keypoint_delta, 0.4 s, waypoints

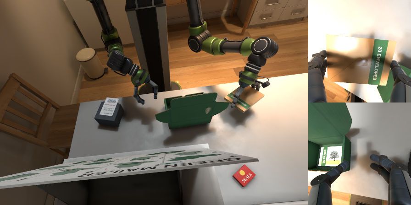R -110 663 464, 23 83 -50, -97 15 -21, 50, tips 0 -34 145, 12 33 146, -12 33 146. L 357 692 456, 12 97 -19, -82 -1 -57, 126, tips 0 81 142, 12 -80 143, -12 -80 143. Base. Camera 806, -10 83 55, 99 12 0

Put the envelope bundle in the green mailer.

R500500500504499501496501499t500500500i500501500m500501500 L425498525469501531506499461t500487505i500509504m500513505 B500500500
